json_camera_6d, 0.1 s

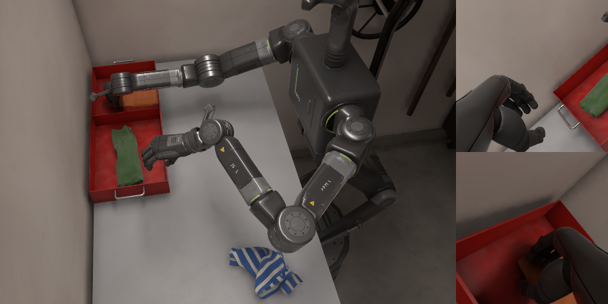R -439 -188 1689, -5 56 83, -56 -70 45, 32, tips 14 23 124, 21 70 126, 4 71 125, -12 71 121, -27 72 110. L -193 25 1241, -35 57 75, 94 24 25, 30, tips 15 -24 124, 21 -69 125, 4 -69 125, -12 -70 122, -27 -72 109. Base. Camera 1234, 0 -62 -79
{"right": {"position": [-0.439, -0.188, 1.689], "rotation": [-0.830, 0.437, -0.346, -0.556, -0.702, 0.446], "gripper": 0.032, "thumb": [0.014, 0.023, 0.124], "index": [0.021, 0.070, 0.126], "middle": [0.004, 0.071, 0.125], "ring": [-0.012, 0.071, 0.121], "little": [-0.027, 0.072, 0.110]}, "left": {"position": [-0.193, 0.025, 1.241], "rotation": [0.037, -0.785, 0.618, 0.938, 0.241, 0.250], "gripper": 0.030, "thumb": [0.015, -0.024, 0.124], "index": [0.021, -0.069, 0.125], "middle": [0.004, -0.069, 0.125], "ring": [-0.012, -0.070, 0.122], "little": [-0.027, -0.072, 0.109]}, "base": [0.000, 0.000, 0.000]}

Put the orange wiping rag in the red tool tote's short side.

{"right": {"position": [-0.437, -0.183, 1.694], "rotation": [-0.831, 0.438, -0.344, -0.555, -0.702, 0.447], "gripper": 0.033, "thumb": [0.015, 0.023, 0.125], "index": [0.021, 0.070, 0.126], "middle": [0.004, 0.071, 0.125], "ring": [-0.012, 0.071, 0.121], "little": [-0.028, 0.072, 0.110]}, "left": {"position": [-0.193, 0.025, 1.241], "rotation": [0.037, -0.786, 0.618, 0.938, 0.240, 0.250], "gripper": 0.031, "thumb": [0.015, -0.024, 0.124], "index": [0.021, -0.070, 0.125], "middle": [0.004, -0.069, 0.125], "ring": [-0.013, -0.070, 0.122], "little": [-0.028, -0.072, 0.110]}, "base": [0.000, 0.000, 0.000]}
